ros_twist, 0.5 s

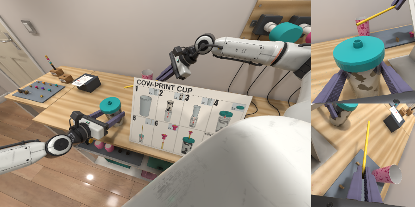R 527 -341 1021, 55 36 -76, 83 -33 45, 7. L 549 -86 919, 48 -79 -37, -85 -52 0, 78. Base. Head -35 46. Camera 136 -46 1349, 57 -40 -72, -57 -82 0

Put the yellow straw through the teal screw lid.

right_twist: {linear: {x: 0.068, y: 0.160, z: 0.216}, angular: {x: -1.11, y: -0.70, z: 1.12}}
right_gripper: {position: 0.000}
left_twist: {linear: {x: 0.000, y: 0.000, z: 0.000}, angular: {x: 0.00, y: 0.00, z: 0.00}}
left_gripper: {position: 0.055}
cmd_vel: {linear: {x: 0.000, y: 0.000}, angular: {z: 0.000}}
head: {pan: 0.00, tilt: 0.00}
